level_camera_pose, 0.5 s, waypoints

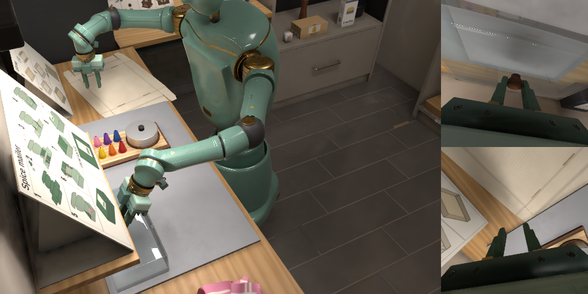R -505 943 1417, 0 100 1, 100 0 8, 36. L -285 976 767, -47 85 -23, 44 0 -90, 29. Base. Camera 1084, 0 67 74, 100 0 0
R374736604500600501600500508036 L429744442453585477544500410029 B500500500

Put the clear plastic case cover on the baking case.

L427735451449585487525500403019
